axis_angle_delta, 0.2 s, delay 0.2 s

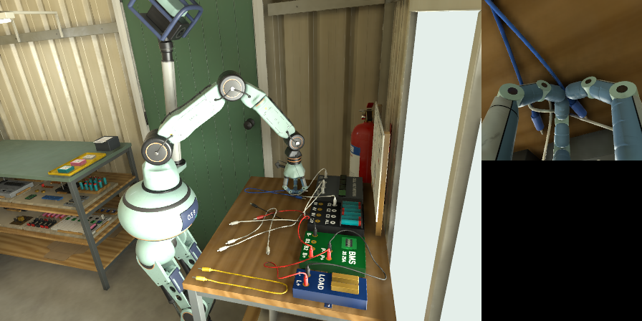R 478 236 0, -1 0 -100, 81 59 -1, 3, tips 0 -4 133, 11 8 133, -9 6 133. Base. Camera 714 -1019 711, -33 86 -39, 94 32 -9

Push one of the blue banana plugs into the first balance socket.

position: 0.1 0.0 -0.1; gripper: 0.0; thumb: 0.0 1.0 -0.8; index: -1.4 -0.9 -1.1; middle: 1.6 -0.9 -1.2
base: 0.0 0.0 0.0
